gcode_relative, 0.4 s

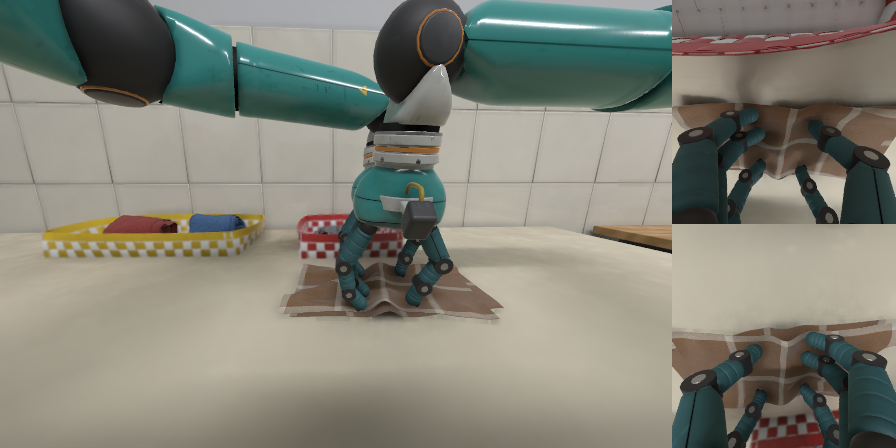R 425 -77 798, 15 2 -99, 7 100 3, 44, tips 0 -32 145, 12 31 146, -12 26 146. L 507 -85 798, -14 4 -99, -7 -100 -4, 49, tips 0 35 145, 12 -35 147, -12 -29 146. Base. Head -3 12. Camera 184 -5 933, 98 -5 -21, -5 -100 0

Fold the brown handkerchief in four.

T1 G91 G1 X0.0 Y0.0 Z0.0 A0.0 B0.0 C0.0 S5.9
T1 M100 (thumb) 0.0 9.9 -1.6
T1 M100 (index) 0.0 -9.8 -2.1
T1 M100 (middle) 0.0 -8.8 -0.9
T2 G91 G1 X0.1 Y0.2 Z-1.2 A0.0 B0.0 C0.0 S6.3
T2 M100 (thumb) 0.0 -17.5 -3.6
T2 M100 (index) 0.0 14.1 -2.0
T2 M100 (middle) 0.0 13.3 -1.8
